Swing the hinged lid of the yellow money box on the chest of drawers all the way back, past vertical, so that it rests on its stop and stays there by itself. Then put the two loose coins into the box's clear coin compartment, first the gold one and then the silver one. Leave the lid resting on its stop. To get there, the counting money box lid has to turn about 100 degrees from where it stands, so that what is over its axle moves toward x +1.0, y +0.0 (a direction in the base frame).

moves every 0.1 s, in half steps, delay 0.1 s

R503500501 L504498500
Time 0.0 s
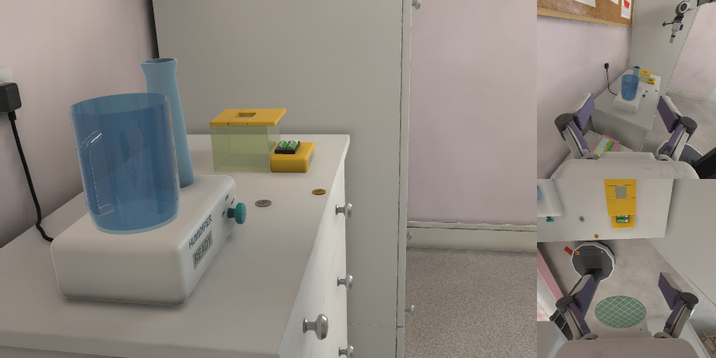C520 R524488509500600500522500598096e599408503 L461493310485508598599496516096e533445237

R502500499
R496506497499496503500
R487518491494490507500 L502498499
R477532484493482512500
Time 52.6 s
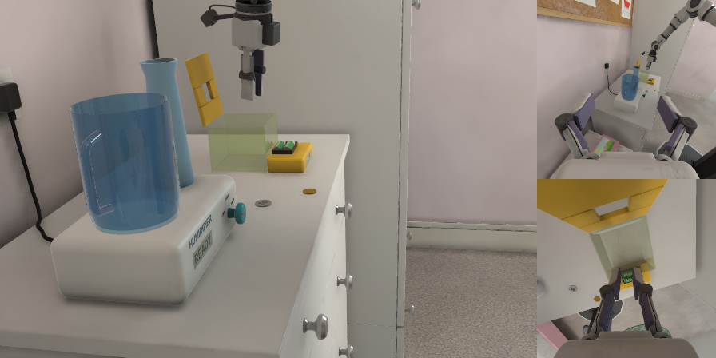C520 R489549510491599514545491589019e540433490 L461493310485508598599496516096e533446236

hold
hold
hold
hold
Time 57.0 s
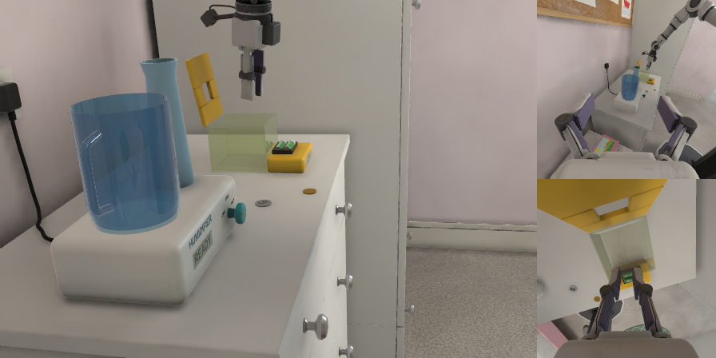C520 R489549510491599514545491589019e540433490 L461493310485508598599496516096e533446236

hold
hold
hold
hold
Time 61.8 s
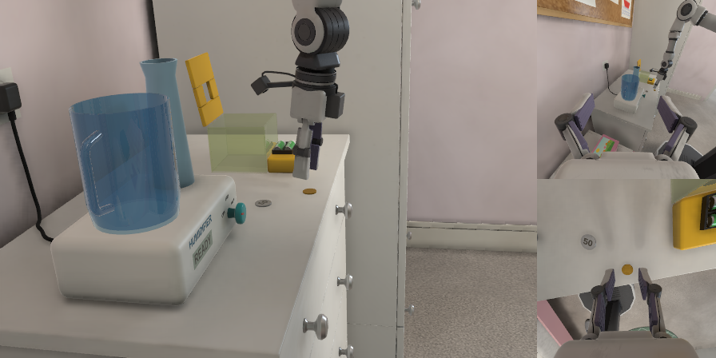C520 R510576471487599506538500592038e523443472 L461493310485508598599496516096e533445237

R498542505
R501530502
R503514501
hold
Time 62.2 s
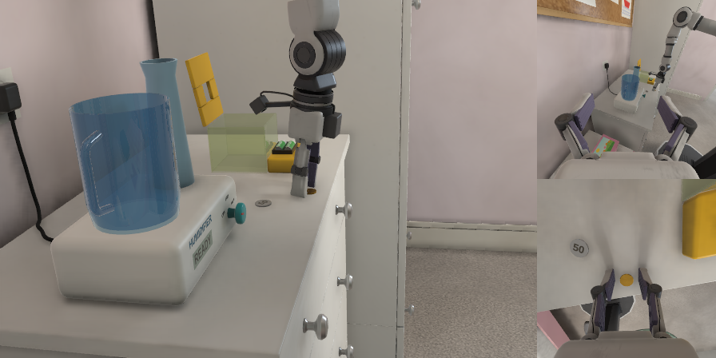C520 R509583471487599506538500592039e521451472 L461493310485508598599496516096e533445237

R504506500500500500490
R504506500499500498490
R503506501499500498492
hold
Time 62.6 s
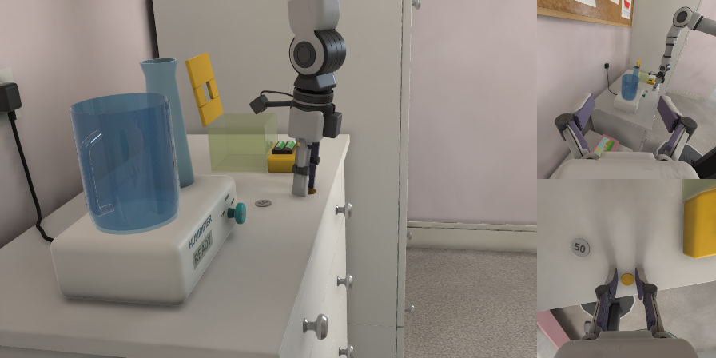C520 R509583471487599505538500592028e521451472 L461494309485508599599496516096e533445237

hold
hold
R504506503501498502490
hold
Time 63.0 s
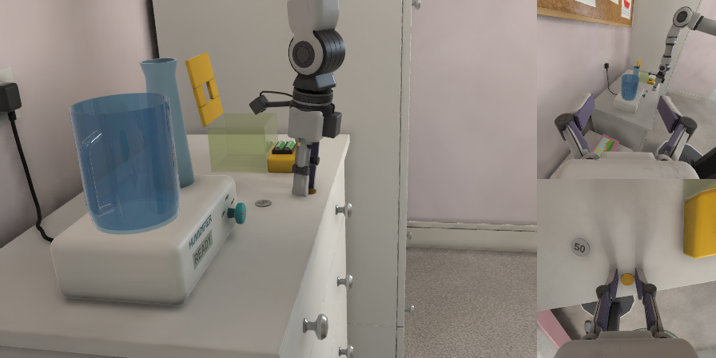C520 R509583471488599505538500592025e521451472 L461493310485508599599496516096e533445237

hold
hold
hold
hold
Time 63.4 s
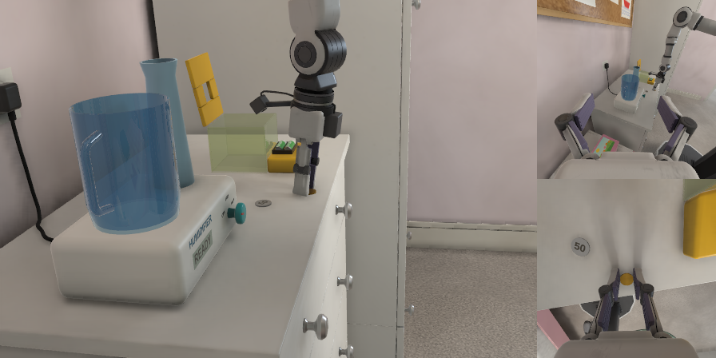C520 R509583471487599505538500593022e521451472 L461493310485508599599496516096e533445237

hold
hold
hold
hold
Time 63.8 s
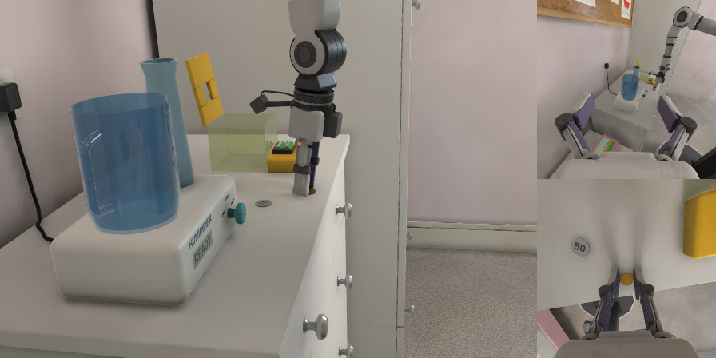C520 R509583471487599505538500593022e521451472 L461493310485508599599496516096e533445237

hold
hold
hold
hold
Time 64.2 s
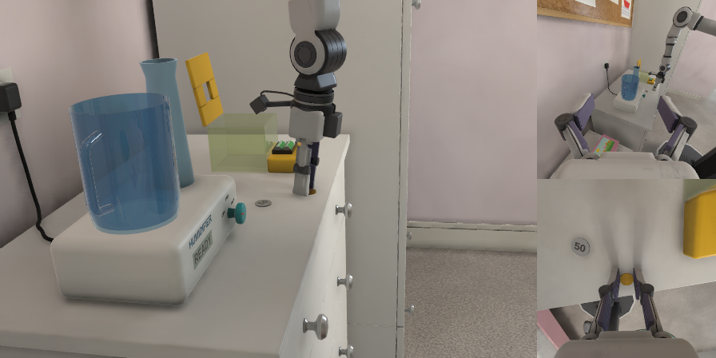C520 R509583471487599505538500593022e521451473 L461493310485508599599496516096e533445237

hold
hold
hold
hold
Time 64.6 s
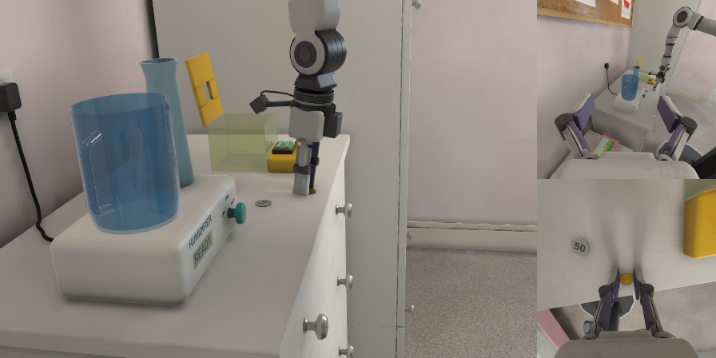C520 R509583471487599505538500593022e521451473 L461493310485508599599496516096e533445237

hold
R502496504500502500500
R500484504
R487470510502506504500
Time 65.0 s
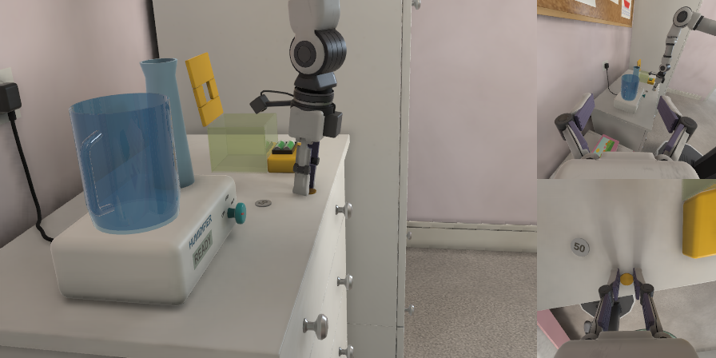C520 R509582471487599505539500592022e521451473 L461493310485508598599496516096e533445237

R476464516503512507500
R467464520504516509500
R467472520504514509500
R480486514503508505500
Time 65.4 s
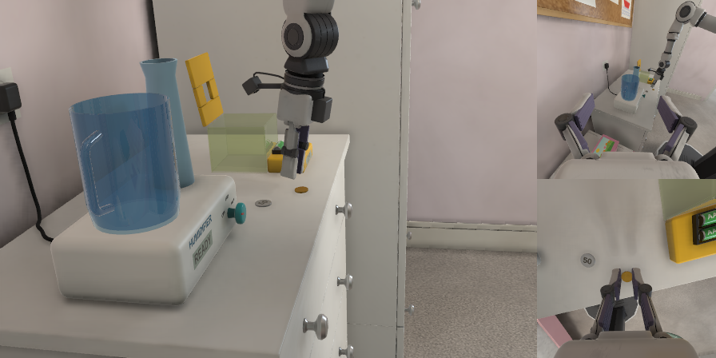C520 R504575474483598509546500589017e523445473 L461493310485508599599496516096e533446236

hold
hold
hold
hold
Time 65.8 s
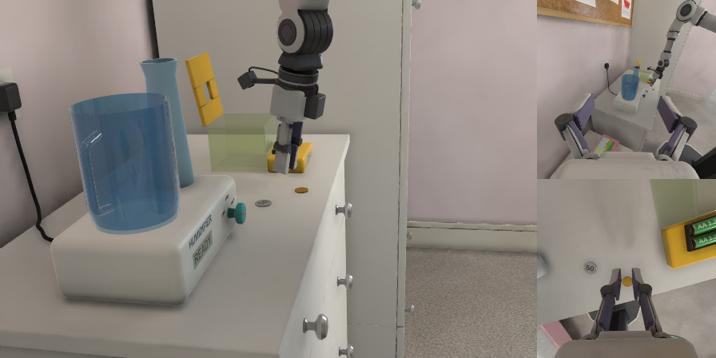C520 R502575476482598510548500588017e523443473 L461493310485508598599496516096e533446237

hold
hold
hold
hold
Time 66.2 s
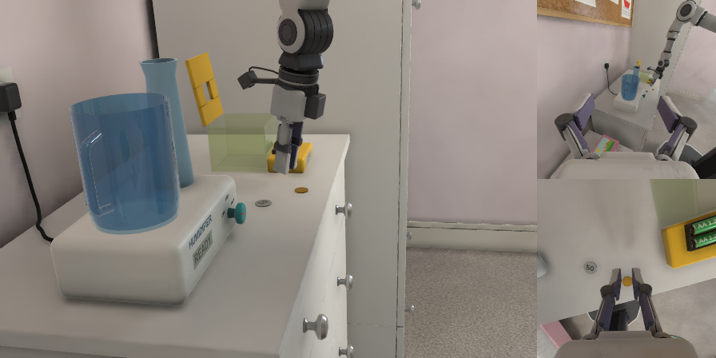C520 R502575476482598510548500588017e523443473 L461493310485508598599496516096e533446236

hold
hold
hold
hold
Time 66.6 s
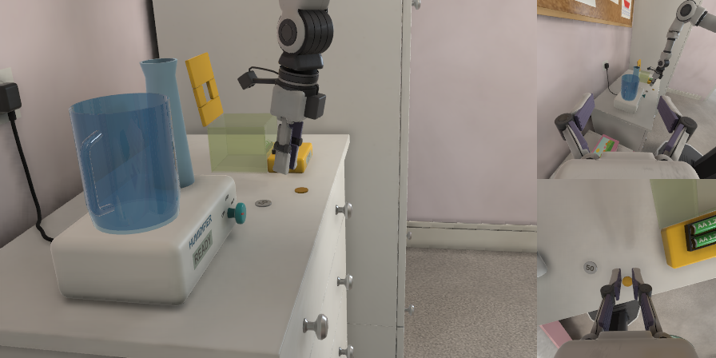C520 R502575476482598510548500588017e523444473 L461493310485508598599496516096e533446236

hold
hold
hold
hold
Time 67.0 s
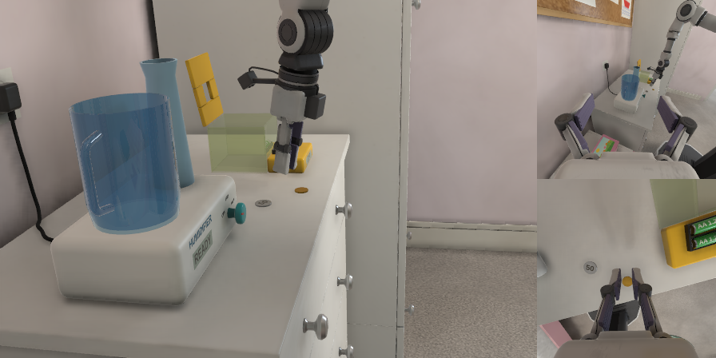C520 R502575476482598510548500588017e523444473 L461493310485508598599496516096e533446236

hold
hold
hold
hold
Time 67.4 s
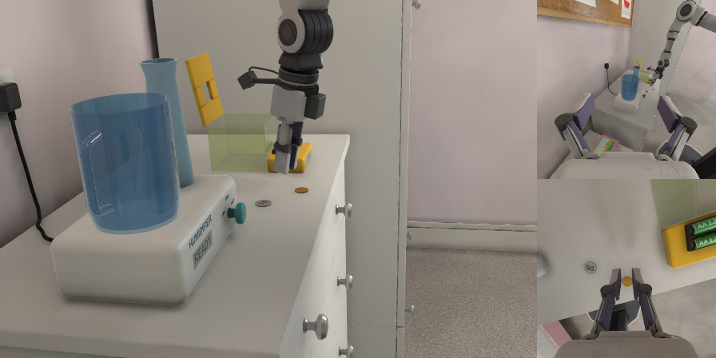C520 R502575476482598510548500588017e523444473 L461493310485508598599496516096e533446236

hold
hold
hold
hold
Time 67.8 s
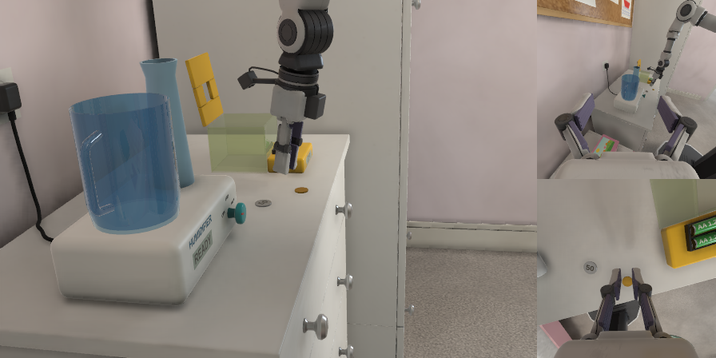C520 R502575476482598510548500588017e523444473 L461493310485508598599496516096e533446236

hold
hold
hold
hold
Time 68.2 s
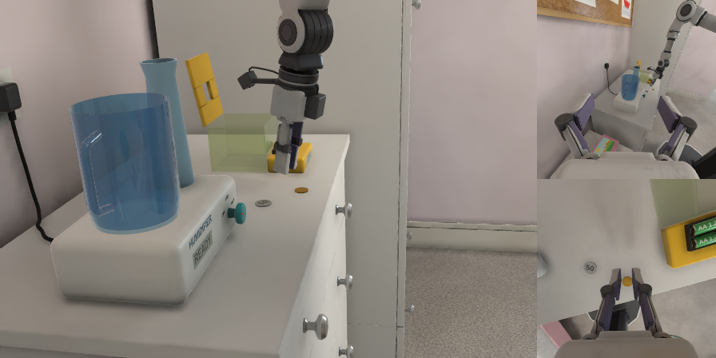C520 R502575476482598510548500588017e523444473 L461493310485508598599496516096e533446236

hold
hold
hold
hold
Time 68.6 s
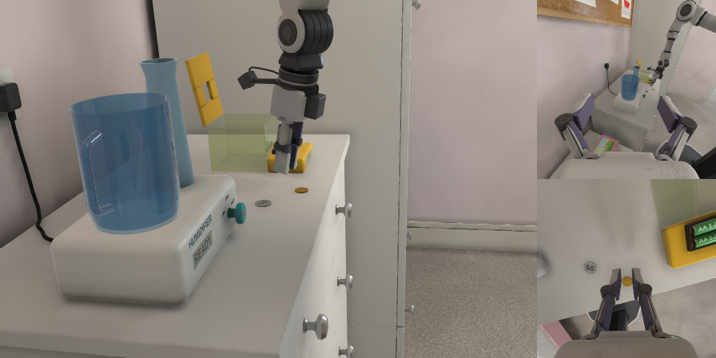C520 R502575476482598510548500588017e523444473 L461493310485508598599496516096e533446236

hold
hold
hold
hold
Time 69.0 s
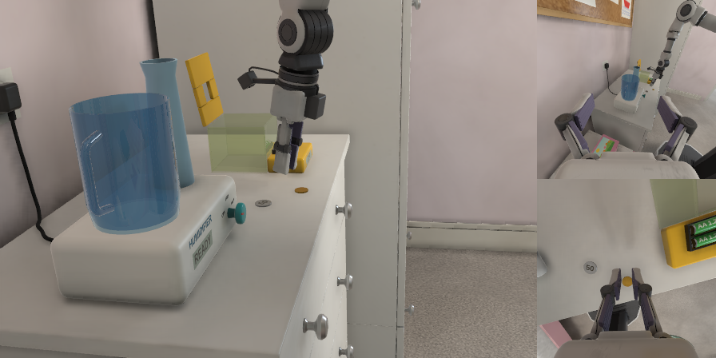C520 R502575476482598510548500588017e523444473 L461493310485508598599496516096e533446236

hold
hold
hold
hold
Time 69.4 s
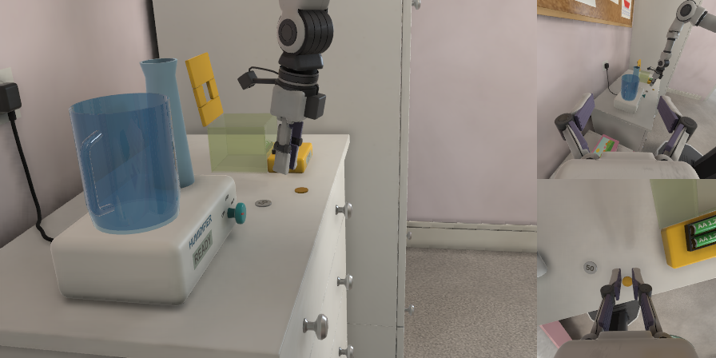C520 R502575476482598510548500588017e523444473 L461493310485508598599496516096e533446236

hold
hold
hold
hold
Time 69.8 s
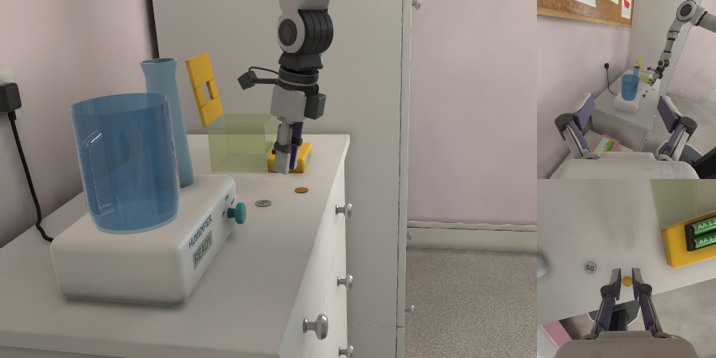C520 R502575476482598510548500588017e523444473 L461493310485508598599496516096e533446236

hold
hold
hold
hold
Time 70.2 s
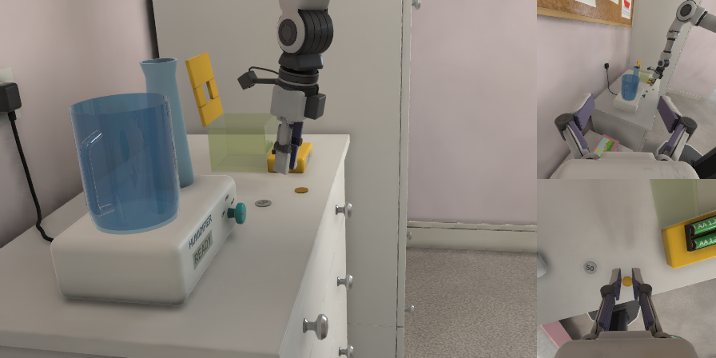C520 R502575476482598510548500588017e523444473 L461493310485508598599496516096e533446236

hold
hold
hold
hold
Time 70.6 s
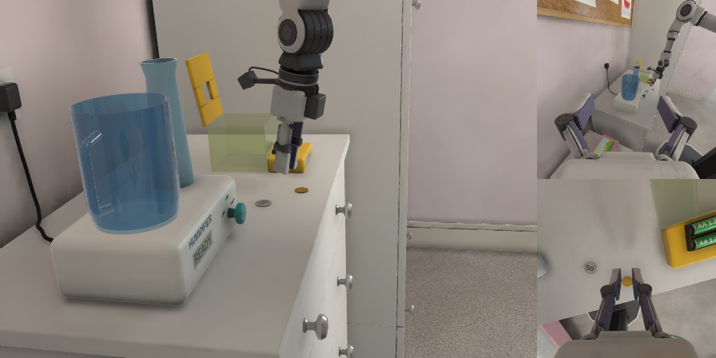C520 R502575476482598510548500588017e523444473 L461493310485508598599496516096e533446236

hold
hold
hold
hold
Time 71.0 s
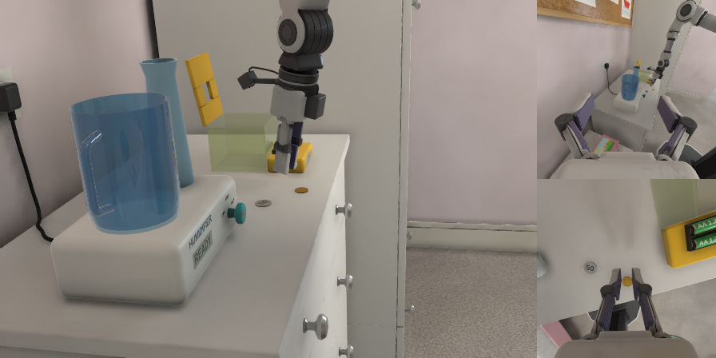C520 R502575476482598510548500588017e523444473 L461493310485508598599496516096e533446236

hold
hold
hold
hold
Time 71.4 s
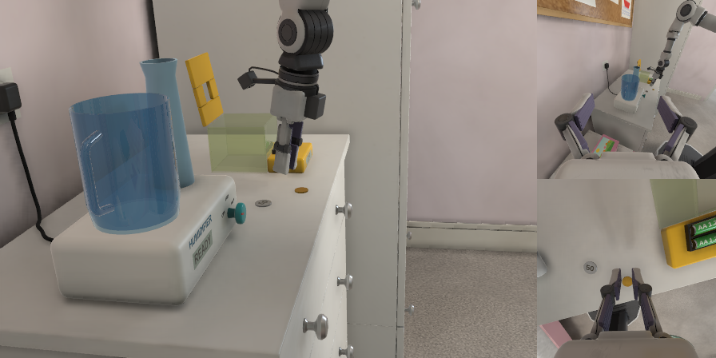C520 R502575476482598510548500588017e523444473 L461493310485508598599496516096e533446236

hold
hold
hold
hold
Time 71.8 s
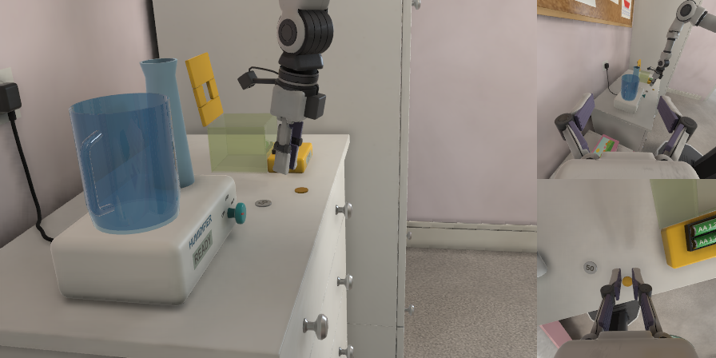C520 R502575476482598510548500588017e523444473 L461493310485508598599496516096e533446236

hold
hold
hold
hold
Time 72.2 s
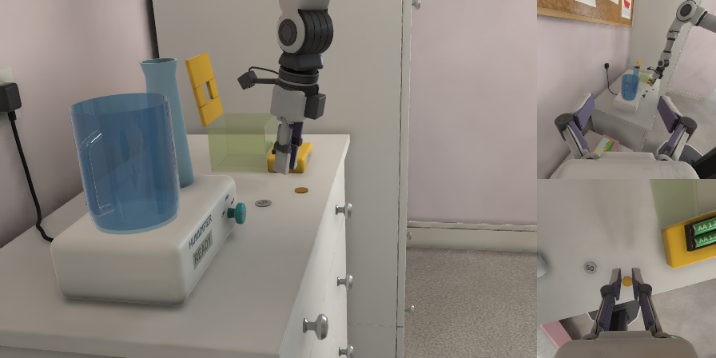C520 R502575476482598510548500588017e523444473 L461493310485508598599496516096e533446236

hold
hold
R510502498498502496521
R519508493495504494500
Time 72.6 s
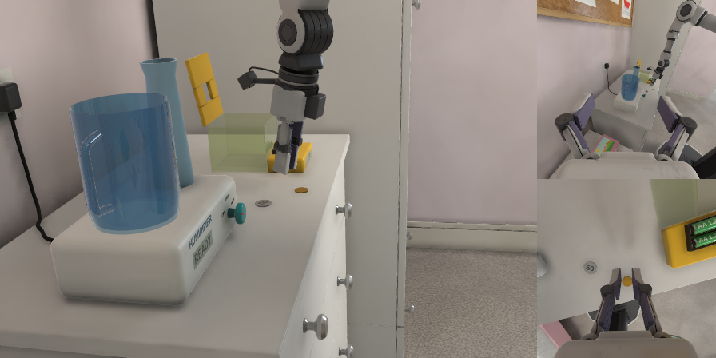C520 R502575476482598510548500588017e523444473 L461493310485508598599496516096e533446236

R524516491495504494500
R524524491497504493500
R517528494497502495500
R507528497
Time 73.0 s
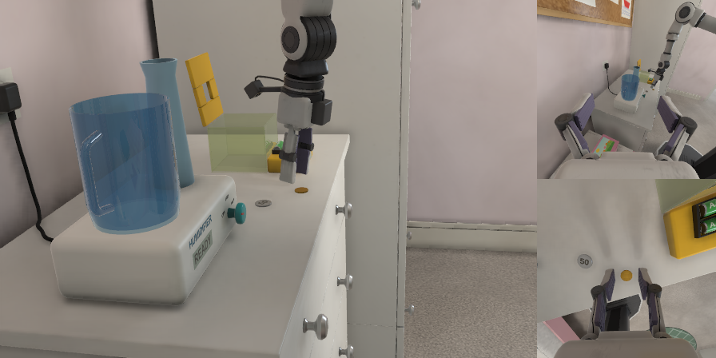C520 R506578474487599508550500586038e522446473 L461493310485508598599496516096e533446237

R504526500
R503520501
R503512501
hold
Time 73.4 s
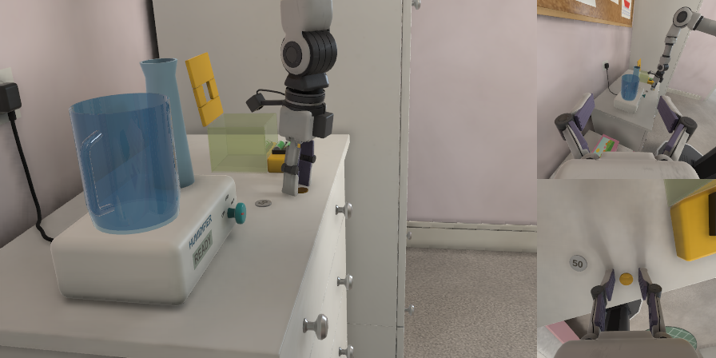C520 R506583474488599507550500586038e521451472 L461493310485508598599496516096e533445237

R503502501500500500490
R503502501500500500490
R503502501500500500490
hold
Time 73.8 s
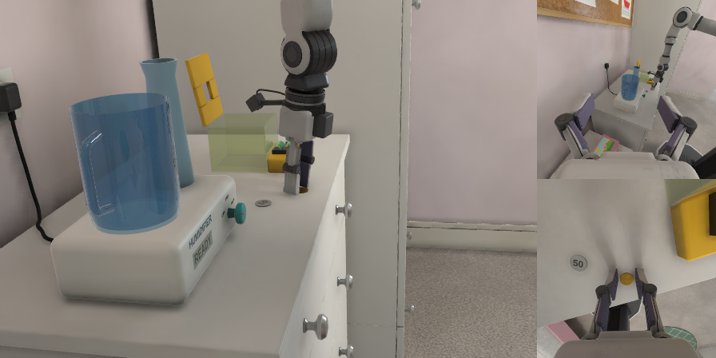C520 R506583473488599507550500586028e520451472 L461493310485508599599496516096e533445237

R501504502500500500492
hold
hold
hold
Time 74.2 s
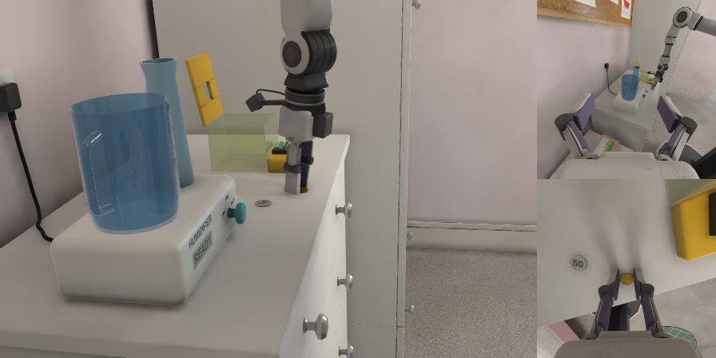C520 R506583473488599507551500586022e520451472 L461493310485508599599496516096e533445237

hold
R503504501498500501496
R503504501498500501509
R503504501500500500490
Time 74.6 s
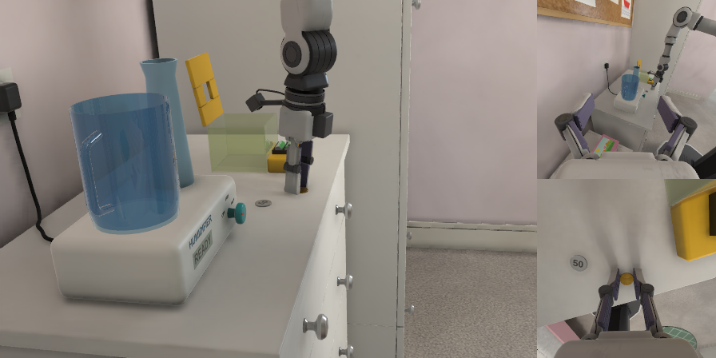C520 R506583473488599507551500586022e520451472 L461493310485508599599496516096e533445237

R503504501500500500509
hold
R503504501500500500490
hold
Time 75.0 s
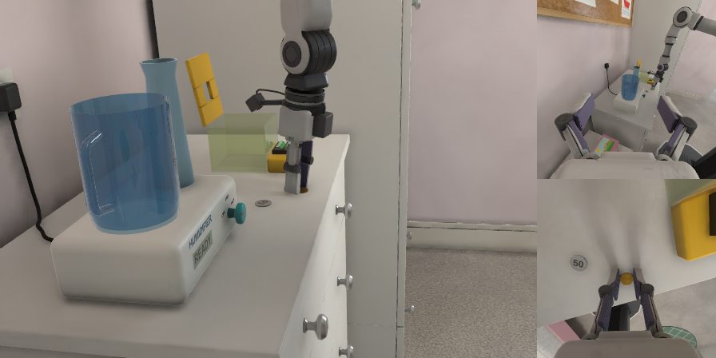C520 R506583473488599507551500586022e521451472 L461493310485508598599496516096e533445237

R503504501500500500509
R503504501500500500490
R503504501498500501490
hold
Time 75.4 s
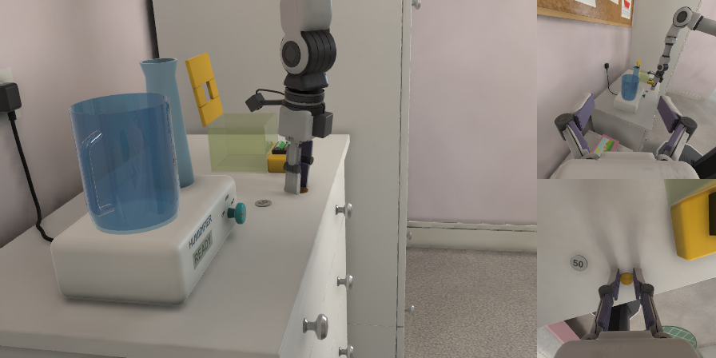C520 R506583473489599507551500586021e520451472 L461493310485508599599496516096e533445237

R502504504500500500510
hold
R501504502501500502491
hold
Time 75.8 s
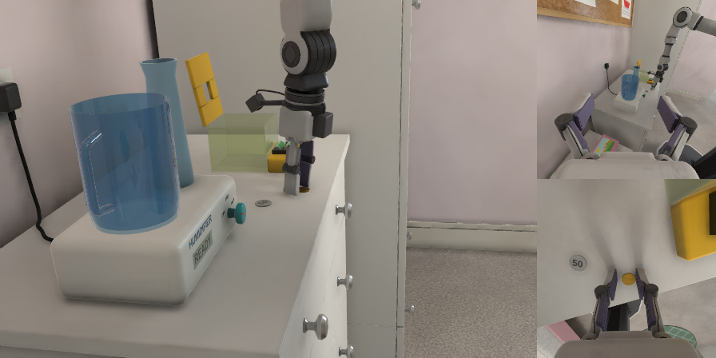C520 R507583473489599507551500586031e520451472 L461493310485508599599496516096e533445237

hold
hold
hold
hold
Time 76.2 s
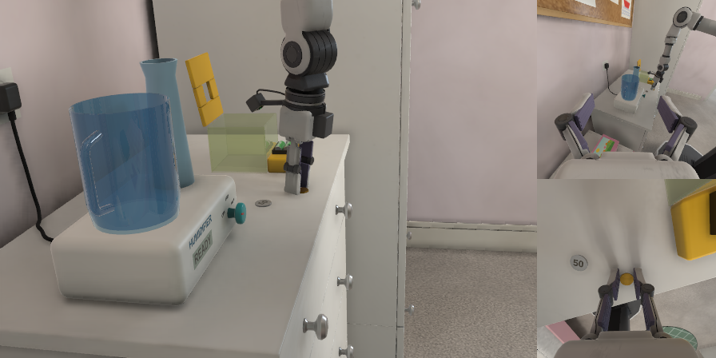C520 R506583473488599507551500586022e520451472 L461493310485508599599496516096e533445237

R503500501500500500500
hold
hold
hold
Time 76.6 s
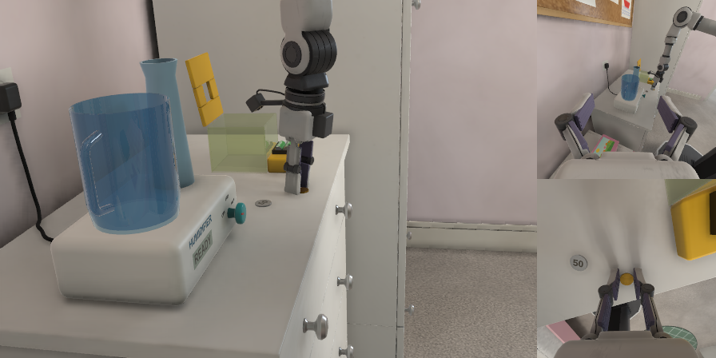C520 R506583473488599507551500586022e520451472 L461493310485508598599496516096e533445237

hold
hold
hold
hold
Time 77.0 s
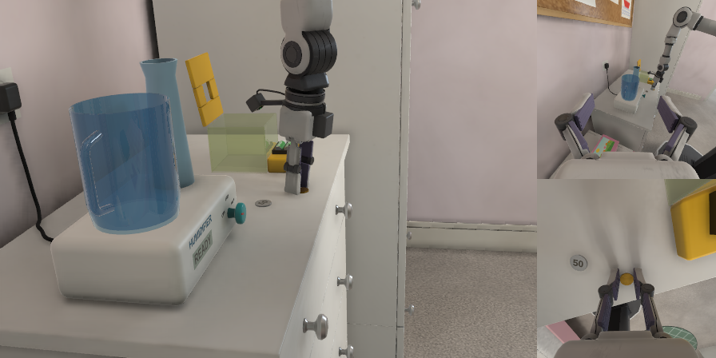C520 R506583473488599507551500586022e520451472 L461493310485508599599496516096e533445237

hold
hold
hold
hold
